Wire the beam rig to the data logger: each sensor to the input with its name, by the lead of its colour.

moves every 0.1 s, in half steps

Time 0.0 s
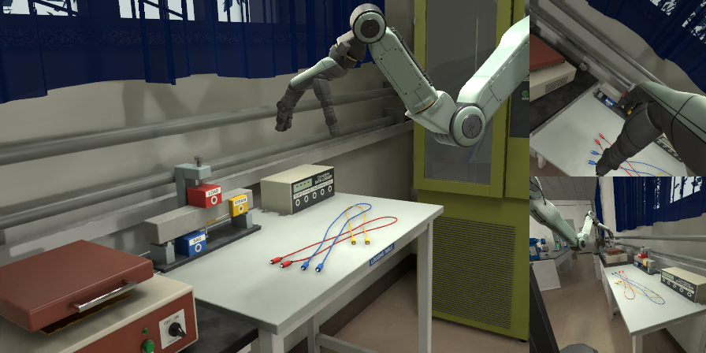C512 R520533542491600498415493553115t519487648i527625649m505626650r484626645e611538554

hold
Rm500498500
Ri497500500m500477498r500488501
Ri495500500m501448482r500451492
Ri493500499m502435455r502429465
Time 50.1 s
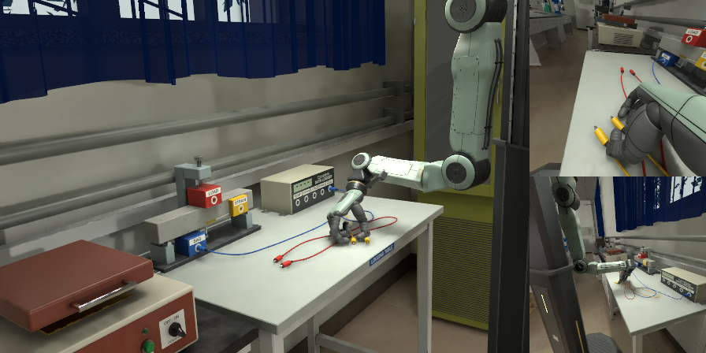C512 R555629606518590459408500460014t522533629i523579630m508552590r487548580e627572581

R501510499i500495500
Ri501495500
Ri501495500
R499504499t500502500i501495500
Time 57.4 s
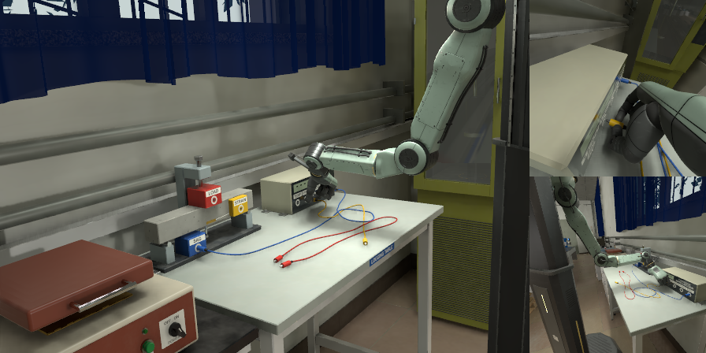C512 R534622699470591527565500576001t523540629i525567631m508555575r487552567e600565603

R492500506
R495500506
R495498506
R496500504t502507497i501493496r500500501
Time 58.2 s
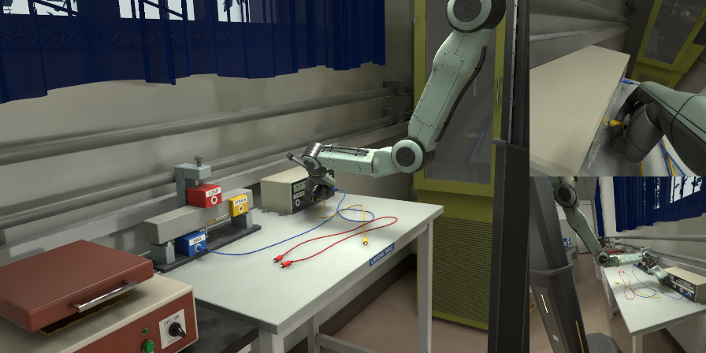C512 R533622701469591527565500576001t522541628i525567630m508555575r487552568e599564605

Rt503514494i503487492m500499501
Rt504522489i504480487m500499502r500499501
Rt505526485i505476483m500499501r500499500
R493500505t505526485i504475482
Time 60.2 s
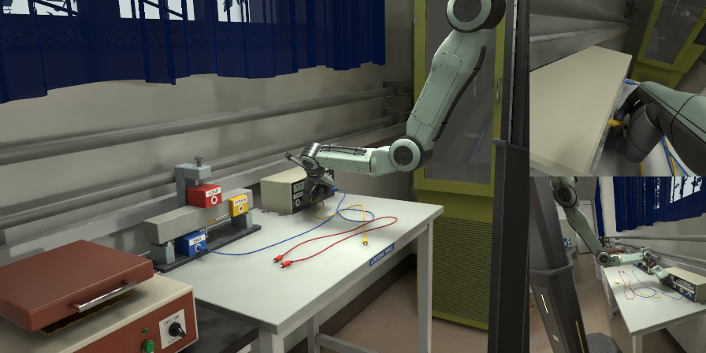C512 R531622702469591527565500576002t520540629i525569631m508554576r487552568e597563605

R511494491t501493500i499509500m500499504r500498503
R518486486t501490501i498513499m500500507r500499506
R526474480t501494500i498508499m500500507r500499506
R531466477t501499500i499503499m500500507r500499507
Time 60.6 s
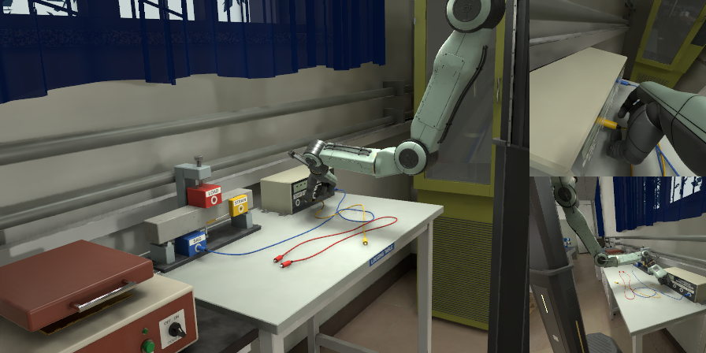C512 R534620699469591527565500576014t521532629i523579631m508553581r487551572e601566602

R527472478t501502500i500499500m500499506r500498505
R518480486m500499505r500498505
R508490494m500500503
hold
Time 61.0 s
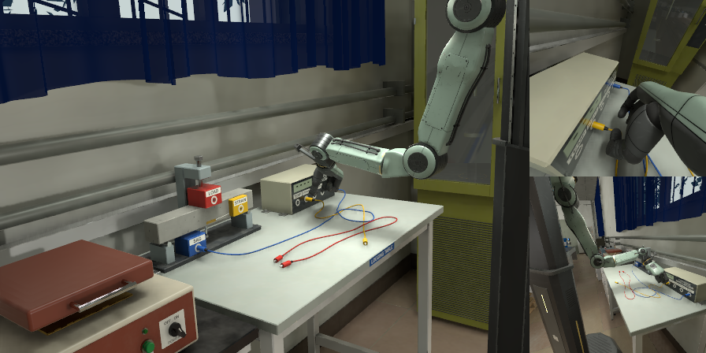C512 R539614695469591527565500576013t522533629i523580630m508552589r487548579e605567599

hold
hold
hold
R504498496500496500500
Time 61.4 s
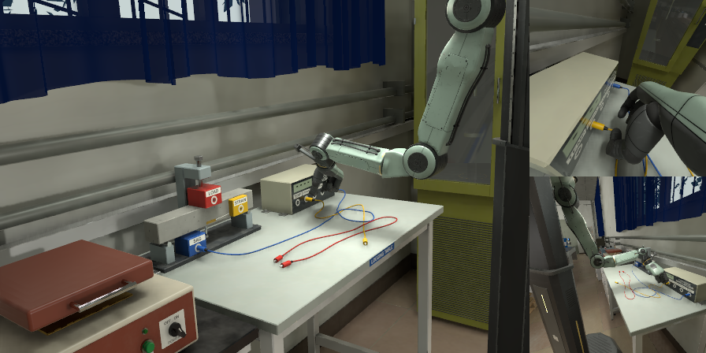C512 R539614695469591527565500576013t522533629i523580630m508552589r487548579e605567599

R509498492501490499500
R516496485501484499500
R521492476501476499500
R526490467504470498500
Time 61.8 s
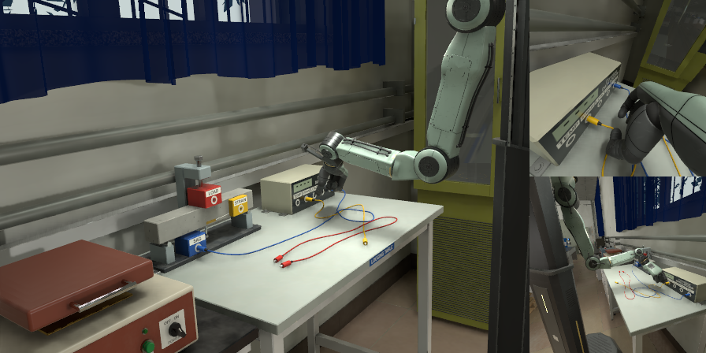C512 R543613691467592523553498585013t522533629i523580630m508552589r487548579e612570594

R529490461507468498500
R527490457508466497500
R526490456508466497500
R525492453507466498500
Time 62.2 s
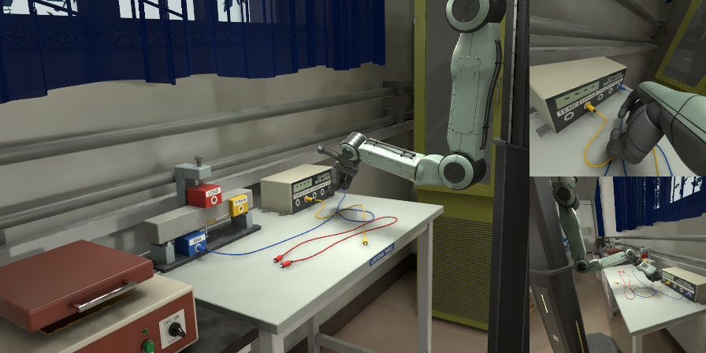C512 R548610682464591520532492594013t522533629i523580630m508552589r487548579e625572583

R524494452507466498500
R522494450508466499500
R522494448507466501500
R522496448504466501500
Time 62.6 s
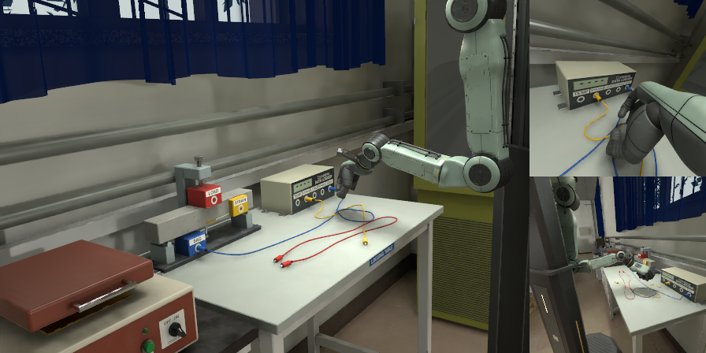C512 R554609669460591514502486599013t522533629i523580630m508552589r487548579e637572570

R521500446504466501500
R521502446504464501500
R521504446501464501500
R519506445499466501500
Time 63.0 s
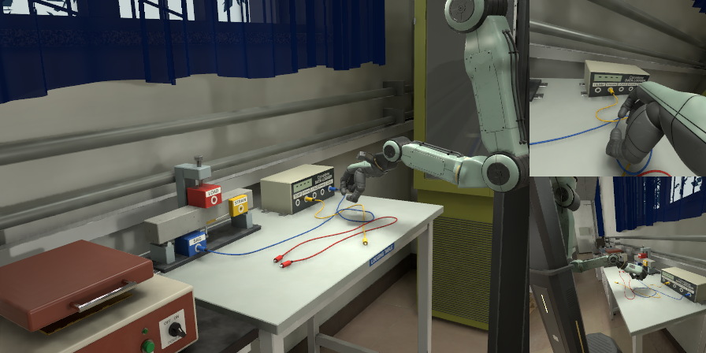C512 R559609657457590505476483596013t522533629i523580630m508552589r487548579e645569558

R519506445497466500500
R518508446496464499500
R516512445494464500500
R518514444493464499500
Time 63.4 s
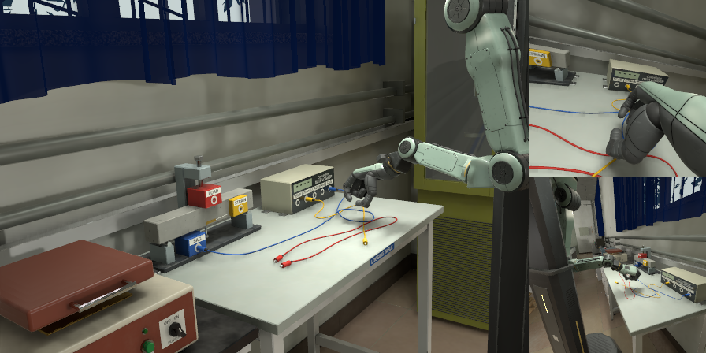C512 R562611645457590493454485588013t522533629i523580630m508552589r487548579e645567550

R518514444491464498500
R516516445490466496500
R515520444488466495500
R516524442488464492500
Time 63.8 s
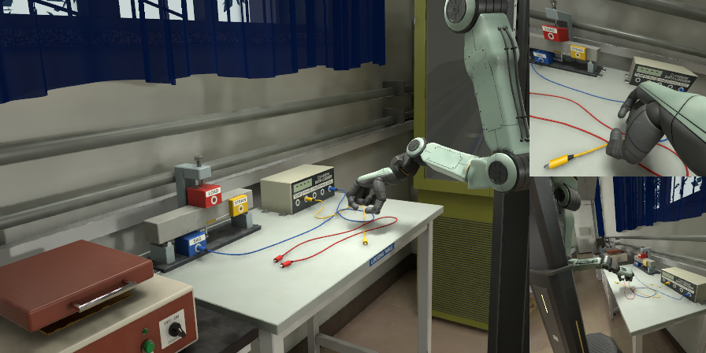C512 R566615630465590475430492571013t522533629i523580630m508552589r487548579e642566546

R518524444491466492500
R518522446493468493500
R517520451493472493500
R512516465494480495500
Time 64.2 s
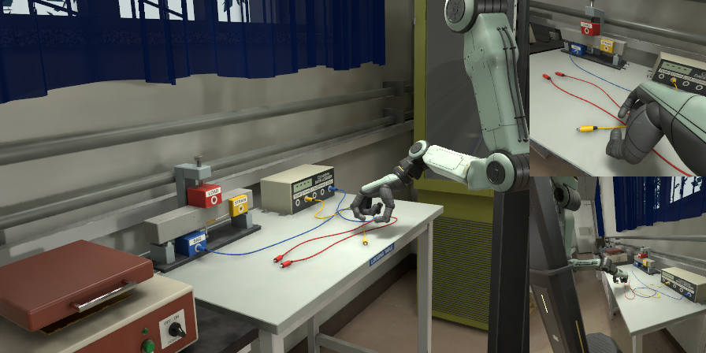C512 R571619619476590464416499554013t522533629i523580630m508552589r487548579e641566545

R509512478496488499500
R504506490
R501502496499498499500
hold
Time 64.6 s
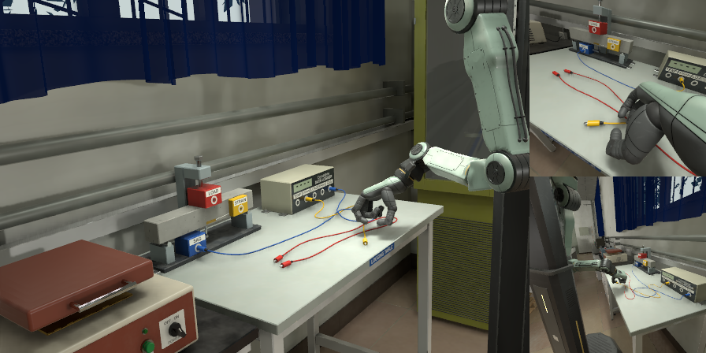C512 R571620616477590462414500551013t522533629i523580630m508552589r487548579e641566545

hold
hold
R497500495
R489502485
R483506471
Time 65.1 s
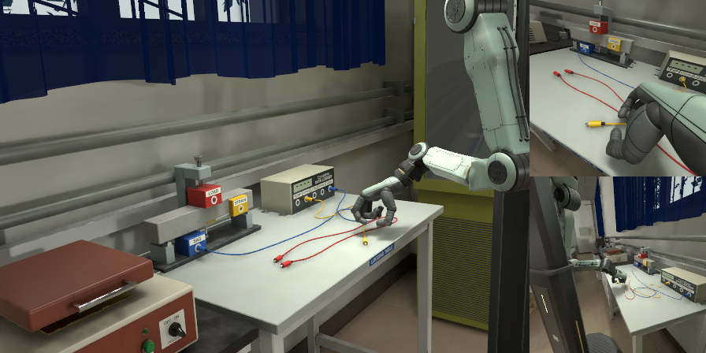C512 R571620615478590462414500551013t522533629i523580630m508552589r487548579e642566545

R475512462
R473522458
R476530463
R484532475
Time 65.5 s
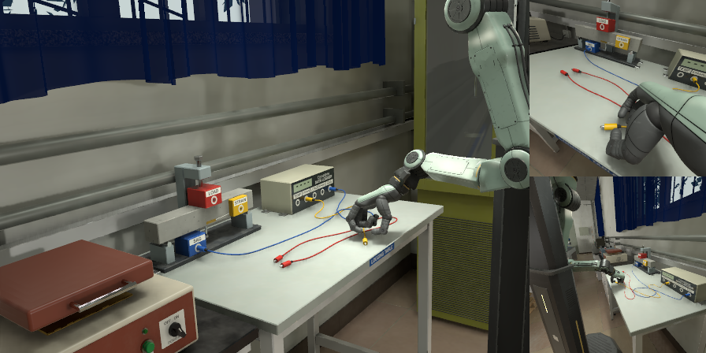C512 R565624607478590462414500551013t522533629i523580630m508552589r487548579e651564544

R492528488t500501500i500498500
R497520495t500504500i501495500
R499514499
R500508500t500504500i501495500
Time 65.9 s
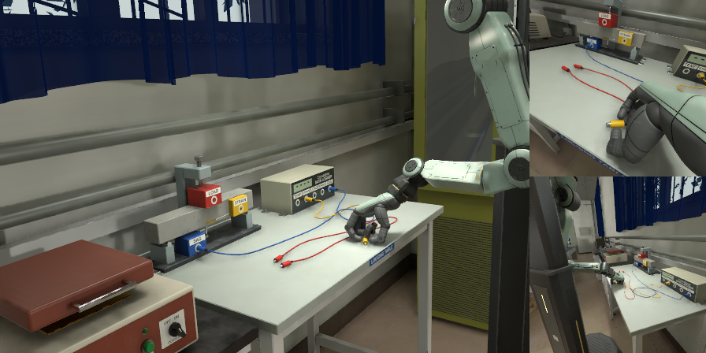C512 R564630604478590462414500551009t522536629i524576631m508552589r487548579e652564545

R500504500i500495500
Ri500495500
Rt499502500i500495500
R500502500t499502500i500499500
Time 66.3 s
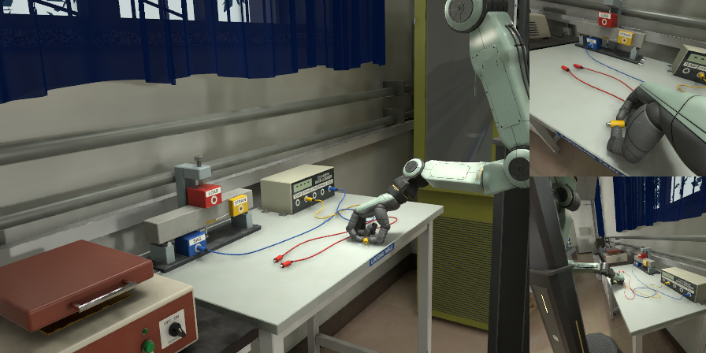C512 R564630604478590462414500551004t523538629i524571631m508552589r487548579e652564545

Rt499501499i500498499
Rt500505498i501493497m500500497r500500497
Rt500509496i502489495m500500496r500500496
R500496500t501510496i502489495
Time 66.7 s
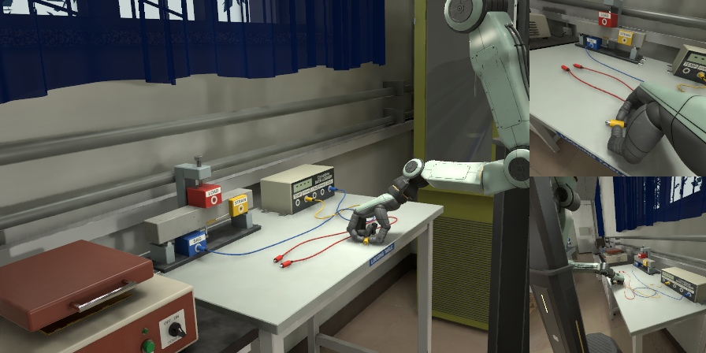C512 R564630604478590462414500551001t523540628i525568630m508552587r487548577e652564545

R500488500t501511496m500500496r500500497
R500474500t500508497i501494497m500500496r500500497
R500464500t500505498i501496499m500500496r500500497
R500466500m500500496r500501497
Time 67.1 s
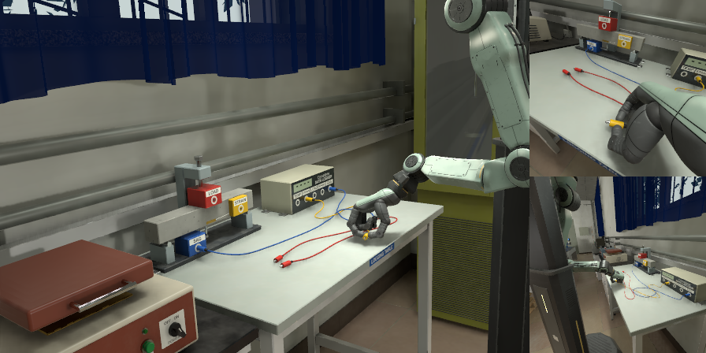C512 R564625604478590462414500551001t522540629i525567630m508553582r487548573e653563544

R500474500m500500496r500501497
R500486500r500501497
Rm500501497r500501497
hold
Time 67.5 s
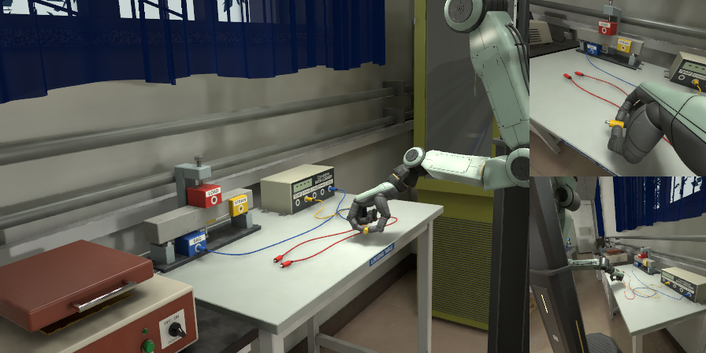C512 R564622604478590462414500551001t522540629i525567631m508553578r487550570e653563544

hold
R495498506500504500500m500501499r500502499
R488496516499508499500
R478496537497516497500
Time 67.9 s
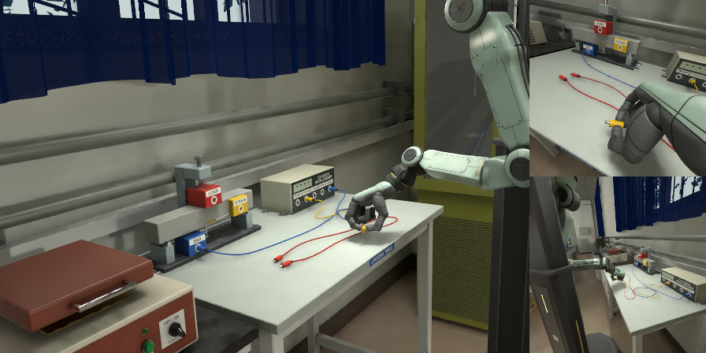C512 R563621606477590462415501553002t522540629i525567631m508554576r487552568e653564545

R469496556496524496500
R462494570494528495500
R457492579494532495500i501495497
R454490577496534496500t501506497i501494497
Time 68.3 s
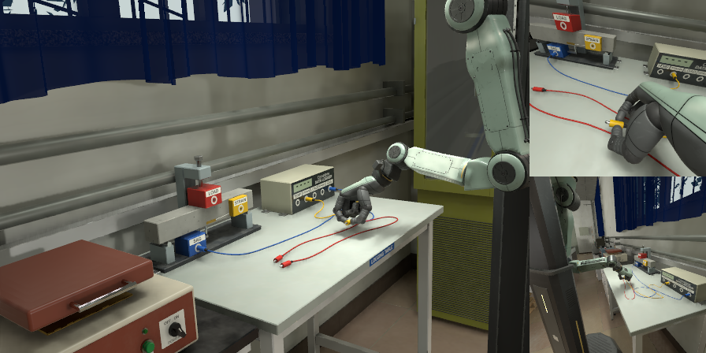C512 R553620623471589464431507572002t522540629i525567630m508554576r487552568e647568556

R452490567496536496500t501507497i501493496
R448490553497536497500t501509496i501492496
R447490539499534499500t501510495i501491495
R446488525501534499500t501511495
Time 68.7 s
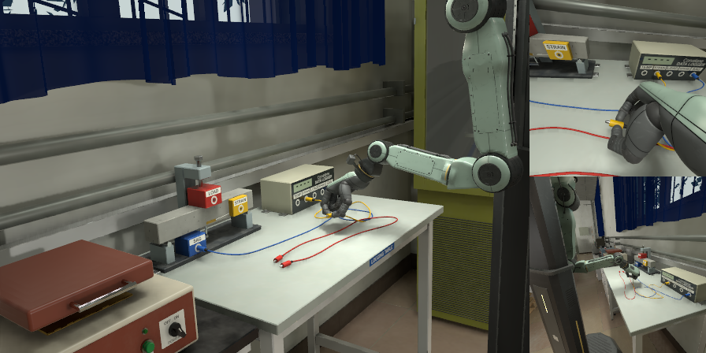C512 R541617634464588470453511588001t523540629i525567630m508554576r487552568e642571566

R445488510503536497500i502491495
R443488498503534497500t501512495i502490495
R443488492504534498500
R442488487504534498500
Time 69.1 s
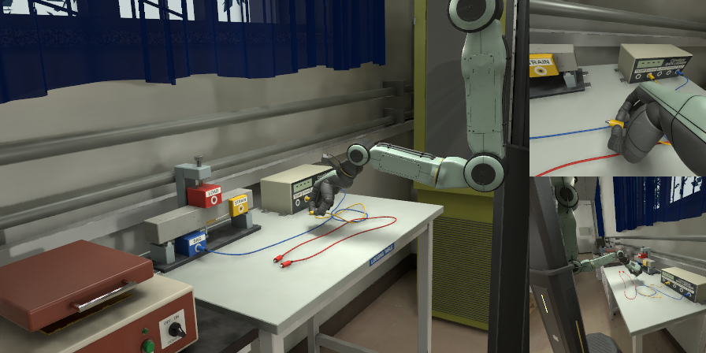C512 R528615635460590482478509597001t523541629i525567630m508554576r487552568e638572574

R439486481504534498500
R436486481503534497500
R438486483503534497500
R437488484503534497500
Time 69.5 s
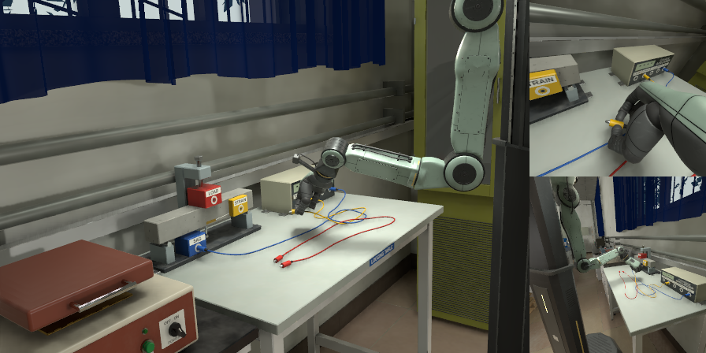C512 R514612631459591496505506600001t523541629i525567630m508554576r487552568e625572580

R437488484503534497500
R437488487503536497500
R437488490503536497500
R437488490501534496500
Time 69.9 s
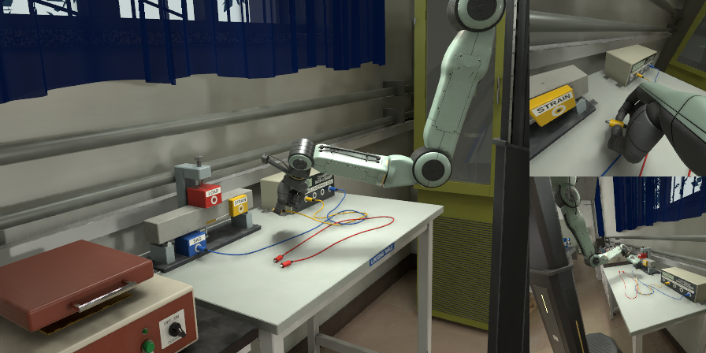C512 R502610629461592508529504596001t523541629i525567630m508554576r487552568e604569582

R438488488501534496500
R441490488503534497500
R444492485503532497500
R449494485500530497500
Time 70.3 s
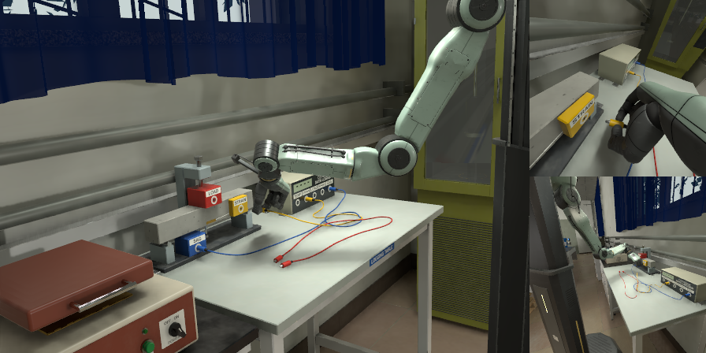C512 R487608626467592521555501583001t523541629i525567630m508554576r487552568e581560582

R457494489500528497500
R471498493500520497500
R482500500501510499500
R493500502500504500500t501510495
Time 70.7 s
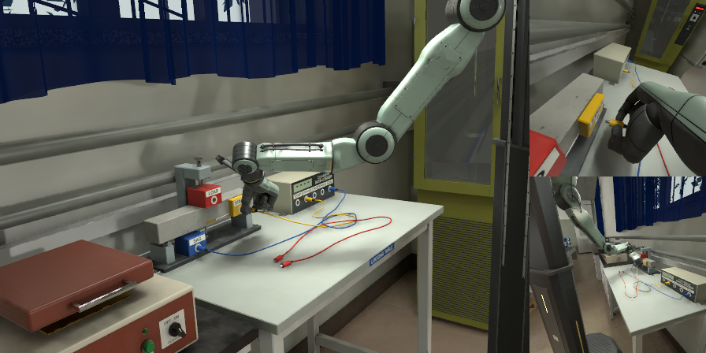C512 R481607625472592526566499575001t523541629i525567630m508554576r487552568e566551581

Rt501506497i501493497m500500499r500500499
Rt501505498i501495498
hold
hold
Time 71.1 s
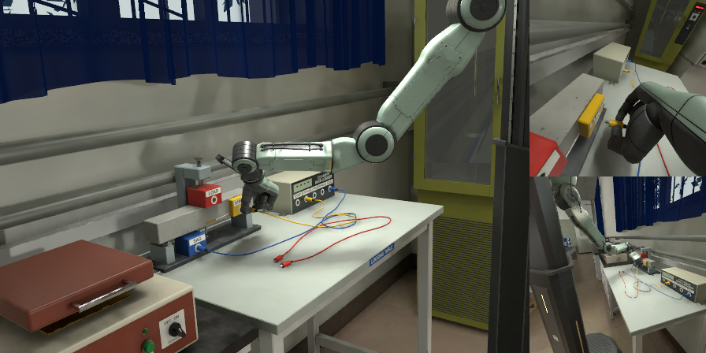C512 R481607625471592525566500575002t523540629i525567631m508554575r487552567e566550581

hold
hold
hold
R495498506498500496500
R489498512495500493500
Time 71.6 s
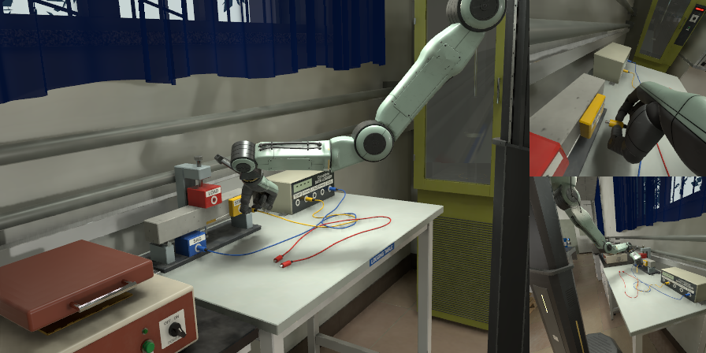C512 R481607626473593524566499575002t523540629i525567631m508554575r487552567e565549582

R487498515496500496500
R487500515497500497500
R486500509
R490500505
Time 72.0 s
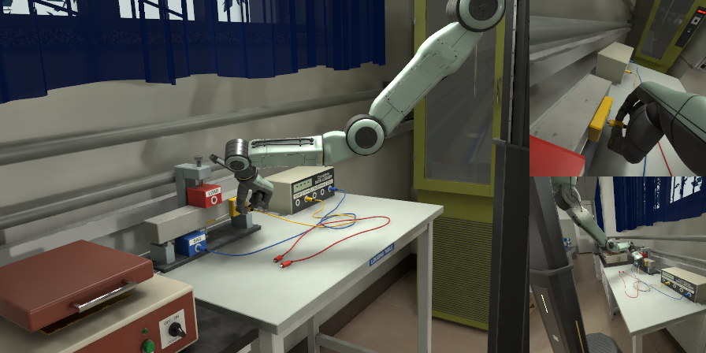C512 R478607629475594522566500575002t523540629i525567631m508554575r487552567e560545584

R490498502
R490500502t501507497i501494497
Rt501508496i501493496
R495500503t502509496i501491495
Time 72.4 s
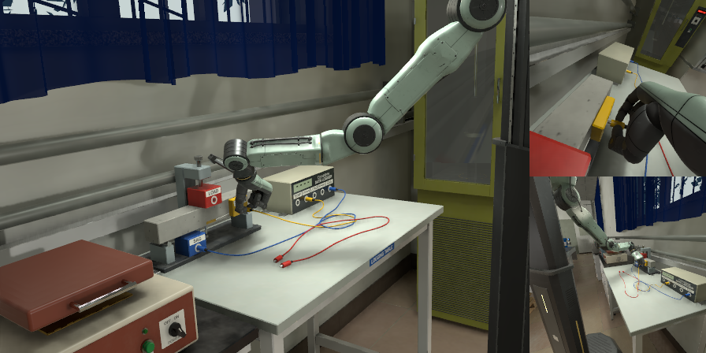C512 R477607629475594522566500575001t522541629i525567630m508554575r487552567e559544584

hold
Rt503511495i502490494
R496500502t503514493i503487492m500500501r500500501
Rt504522488i504480486m500499502r500499502
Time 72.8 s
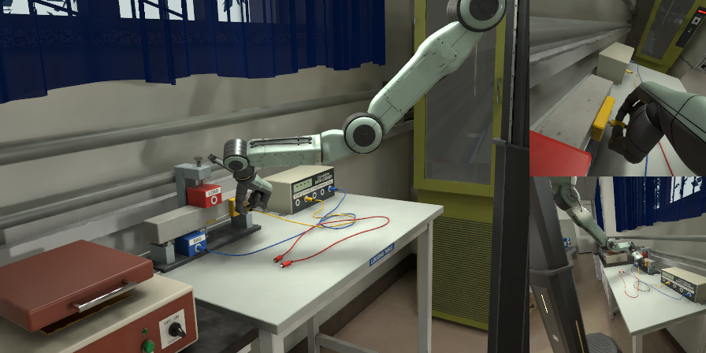C512 R477607629475594522566500575000t522541628i527567630m508554576r487552567e559544584

Rt505526485i505476483r500499501
R492498503i503475482m500499500
R491500508m500500499
R488500511t506526485m500501499r500501499
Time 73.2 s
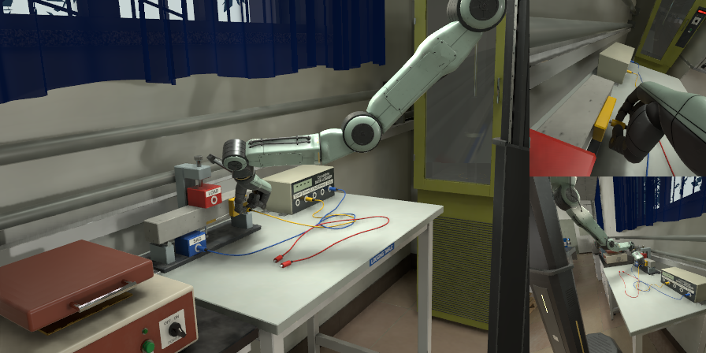C512 R476607629475594522566500575000t521542628i525567630m508553576r487551568e558543584

R484498512
R482498514
R482500514t505526484i505475482
R485500511
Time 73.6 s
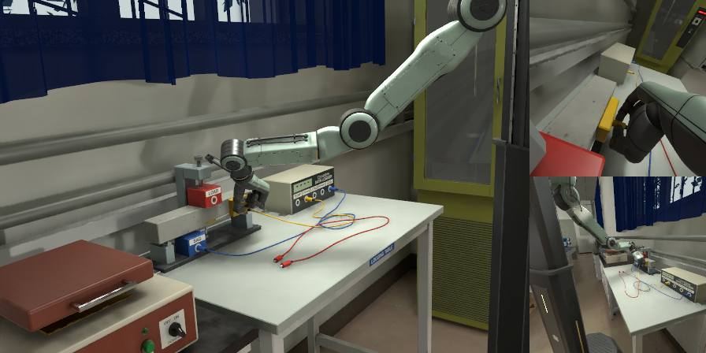C512 R475607630475594523566499575000t521542628i525567631m508554576r487552567e556541585

hold
hold
R493500505
R500500500500500500500t504520489i504480488
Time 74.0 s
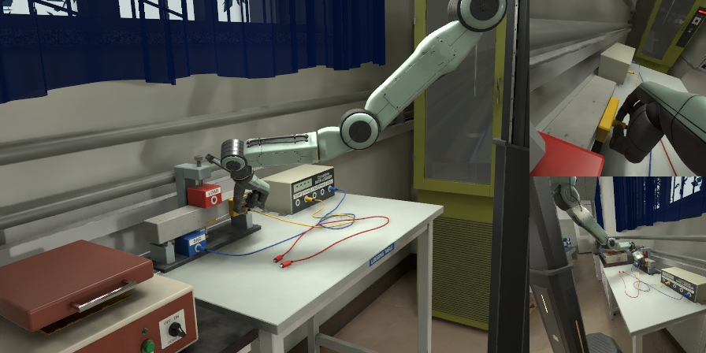C512 R475607630475594523566500575000t521542628i525567631m508554576r487552567e556542585

Rt501507497i501493497
R499500501t500499500i500500499
Ri500501500
hold
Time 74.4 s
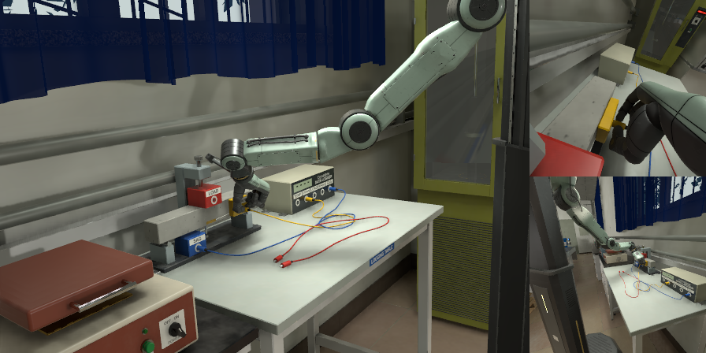C512 R475607630475594523566499575002t520540629i525568631m508554576r487552567e557542584

R500502500t500499499i500501500
R504500496t500497500i500503500
R511494491t501493500i499509500m500499504r500498503
R518486486t501491500i498513499m500498508r500497507
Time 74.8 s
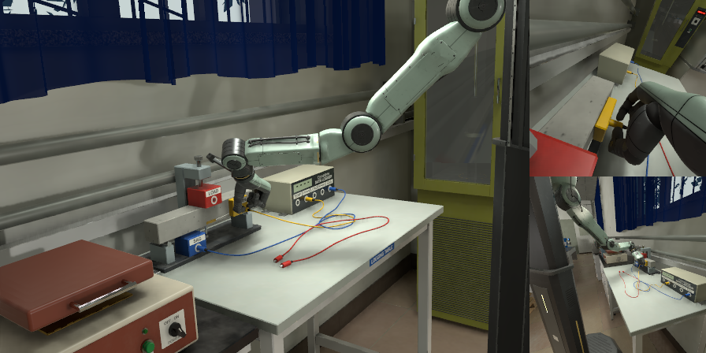C512 R477606629475594523566499575009t521536628i524574631m508554578r487551569e558543584

R527474478t502495500i499508499m500498509r500497508
R534466474t501499500i499503500m500499508r500498508
R527470478m500500506r500499506
R518480486t500501500r500500504
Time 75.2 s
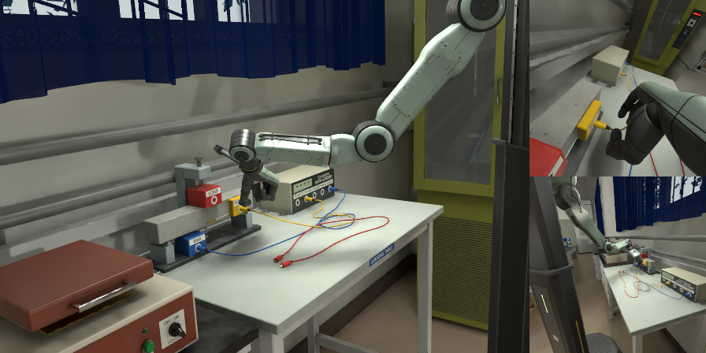C512 R483600624475594523566500575014t522533628i523580631m508552588r487548578e565550582

R508492494
hold
Rm500500501
R500500500
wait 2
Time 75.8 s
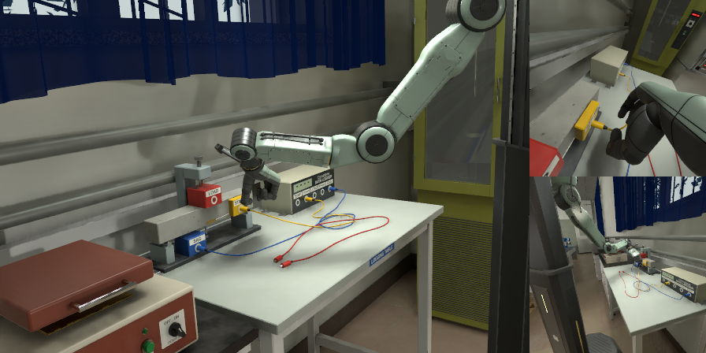C512 R483599623475594523566499575013t522533628i523580631m508552590r487548579e566550581

R501500499500496500500
R504500496500490500500
R509500492503482500500
R515498489506474502500
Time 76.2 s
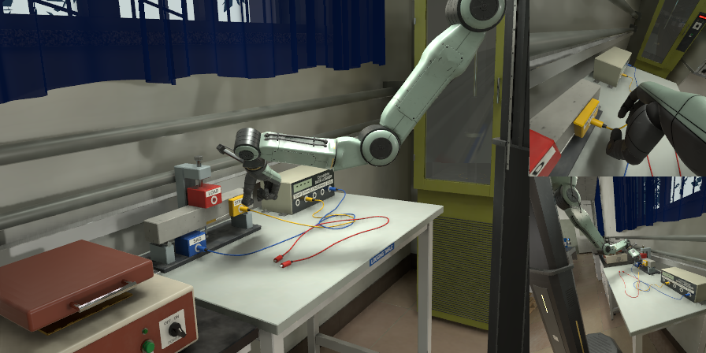C512 R484599622474594521560499580013t522533628i523580631m508552590r487548579e570553580

R518500486507470504500
R517504483507466504500
R517506483506464505500
R517508483506466505500
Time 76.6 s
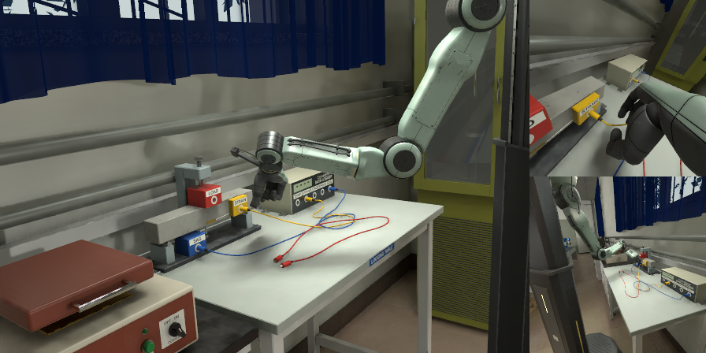C512 R487600619467592519541496591013t522533628i523580631m508552590r487548579e585562579

R519510482507466507500
R517512481507464507500
R516512482506464508500
R516512482505466510500
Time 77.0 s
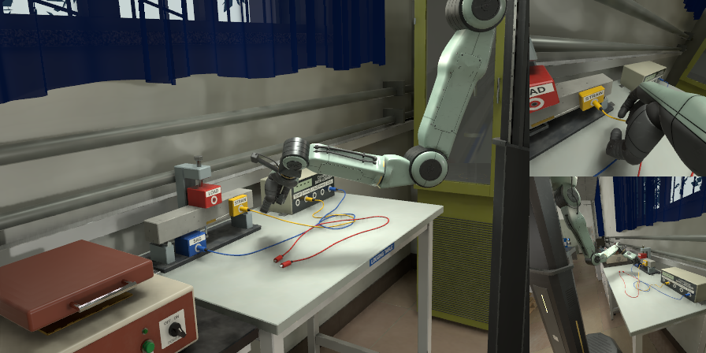C512 R491602615458590513515492599013t522533628i523580631m508552590r487548579e601568578

R516514482503466508500
R515514484503464505500
R515514484503464505500
R515514484500466506500
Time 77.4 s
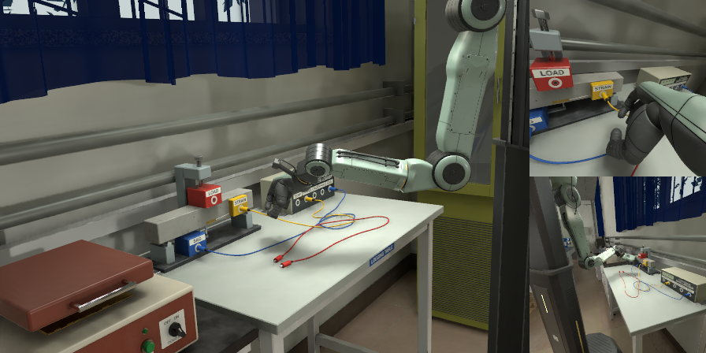C512 R494605610451587502484489598013t522533628i523580631m508552590r487548579e616571579

R513516482499466504500
R513516482499464504500
R513516482497464503500
R512516484497464500500
